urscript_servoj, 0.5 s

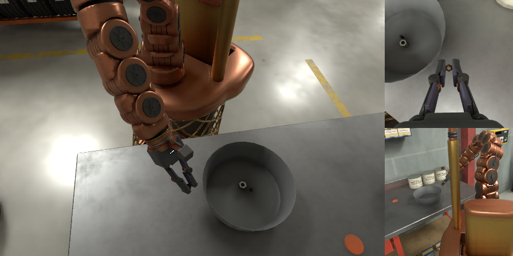R joints -32 4 15 32 23 5 97, 408 359 110, 11 65 -75, 99 -16 0, 12. Torso joints 574. Camera 609 479 687, -49 -29 -82, -56 82 4
servoj([-0.5561, 0.0750, 0.2661, 0.5657, 0.3963, 0.0878, 1.6898])
rq_move(224)
set_torso([0.574])

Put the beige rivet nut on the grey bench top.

servoj([-0.2137, 0.0921, 0.3290, 0.6101, 0.2707, 0.0719, 1.5010])
rq_move(230)
